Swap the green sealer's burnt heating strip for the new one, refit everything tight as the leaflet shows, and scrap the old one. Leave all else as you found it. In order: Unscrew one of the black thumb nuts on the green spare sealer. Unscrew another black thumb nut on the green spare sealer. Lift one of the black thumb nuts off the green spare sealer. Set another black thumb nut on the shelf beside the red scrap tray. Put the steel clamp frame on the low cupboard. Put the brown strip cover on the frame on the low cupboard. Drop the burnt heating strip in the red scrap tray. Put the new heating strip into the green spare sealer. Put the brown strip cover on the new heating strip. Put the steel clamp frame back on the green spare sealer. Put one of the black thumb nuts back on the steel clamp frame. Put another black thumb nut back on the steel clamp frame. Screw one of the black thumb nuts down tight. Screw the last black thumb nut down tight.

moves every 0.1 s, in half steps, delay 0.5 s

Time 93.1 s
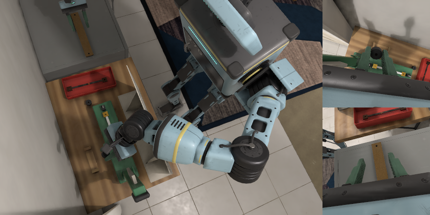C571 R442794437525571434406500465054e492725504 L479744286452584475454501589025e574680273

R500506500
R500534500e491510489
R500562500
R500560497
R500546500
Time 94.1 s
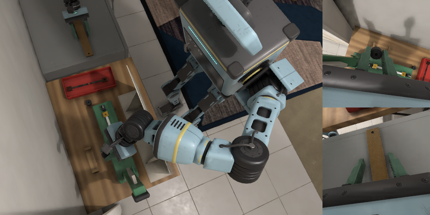C571 R442811438525571434407500464054e489732499 L479745285452584475454501589025e574680273

R500504500500500500460
hold
hold
R501504498503500500460
R501504498503500500490
R503504500500500500490
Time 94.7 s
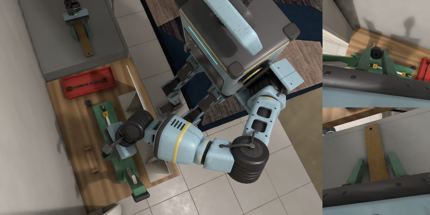C571 R442814438525570434406500465054e489734498 L479745285452584475454500589025e574680273

R503504500500500500490
hold
hold
hold
hold
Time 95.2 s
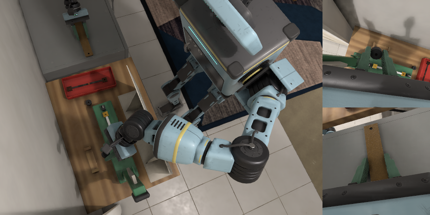C571 R442814438525571434406500465037e489734498 L479745286452584475454501589025e574680273

R501472498
R501438498
R500408500
R504402498
R507410483500498500500
R511430464
R520458441
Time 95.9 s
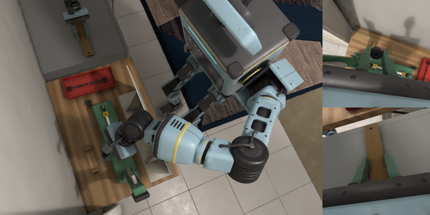C571 R442810438525571434406500465037e489733499 L479745285452584475454501589025e574680273

R527478419
R532492405
R533496401
R534498399
R534500399e470522462
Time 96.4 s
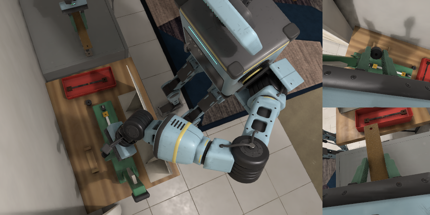C571 R444788432525571434407500464037e493723505 L479744285452584475454501589025e574680273

R535500400e468520458
R535498400
R535500400
R534500399
R534500399
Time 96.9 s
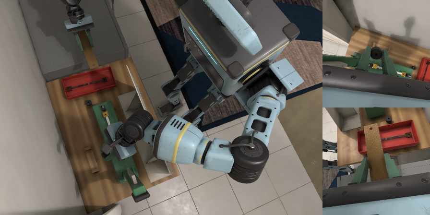C571 R452786406525571434407500464037e488727500 L479745285452584475454501589025e574680273

R533500401
R533498401
R534500402
R534500399e476512415
R534500399
